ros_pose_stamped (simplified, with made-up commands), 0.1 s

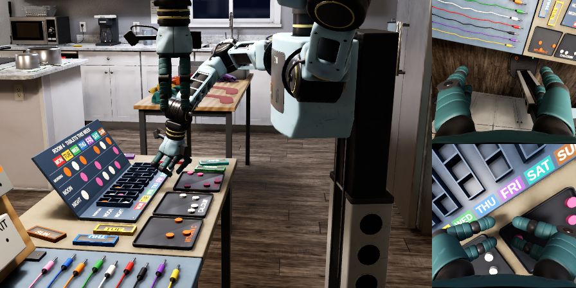R 411 -286 45, 16 -14 -98, -67 -74 -1, 22, tips 19 -19 109, 19 19 109, -19 19 109, -19 -19 109. L 358 312 400, 0 0 -100, 0 -100 0, 112, tips 19 66 131, 19 -66 131, -19 -66 131, -19 66 131. Base. Camera 318 1277 572, -3 -96 -26, -100 4 -1
right_pose: {position: {x: 0.4105, y: -0.2860, z: 0.0447}, orientation: {x: 0.927, y: -0.359, z: 0.101, w: 0.036}}
right_gripper: {position: 0.0221}
right_thumb: {thumb_x: 0.0186, thumb_y: -0.0193, thumb_z: 0.1087}
right_index: {index_x: 0.0186, index_y: 0.0190, index_z: 0.1089}
right_middle: {middle_x: -0.0186, middle_y: 0.0190, middle_z: 0.1090}
right_ring: {ring_x: -0.0186, ring_y: -0.0189, ring_z: 0.1089}
left_pose: {position: {x: 0.3580, y: 0.3117, z: 0.4000}, orientation: {x: 1.000, y: 0.000, z: -0.001, w: 0.001}}
left_gripper: {position: 0.1117}
left_thumb: {thumb_x: 0.0186, thumb_y: 0.0661, thumb_z: 0.1310}
left_index: {index_x: 0.0186, index_y: -0.0661, index_z: 0.1310}
left_middle: {middle_x: -0.0186, middle_y: -0.0661, middle_z: 0.1310}
left_ring: {ring_x: -0.0186, ring_y: 0.0661, ring_z: 0.1310}
base: {forward: 0.0000, left: 0.0000, turn_left: 0.000}

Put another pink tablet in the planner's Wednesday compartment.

right_pose: {position: {x: 0.3697, y: -0.2944, z: 0.0303}, orientation: {x: 0.902, y: -0.419, z: 0.094, w: 0.043}}
right_gripper: {position: 0.0222}
right_index: {index_x: 0.0186, index_y: 0.0192, index_z: 0.1085}
right_middle: {middle_x: -0.0186, middle_y: 0.0191, middle_z: 0.1089}
right_ring: {ring_x: -0.0186, ring_y: -0.0190, ring_z: 0.1089}
left_pose: {position: {x: 0.3578, y: 0.3117, z: 0.3999}, orientation: {x: 1.000, y: 0.000, z: -0.001, w: 0.001}}
